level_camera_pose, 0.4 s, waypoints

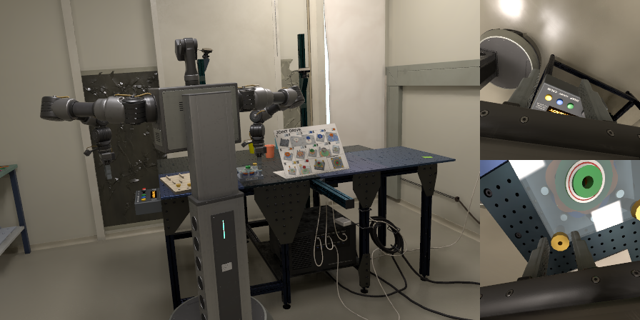R 79 499 2173, 0 100 -1, -4 1 100, 33. L -693 426 1882, 2 100 0, -44 1 90, 60. Base. Camera 574, -1 20 98, 100 7 0
R520625793500600499496501600033 L327607721502600500456501590060 B500500500

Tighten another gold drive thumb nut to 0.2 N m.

R520624793500600499419500559033 L327606721
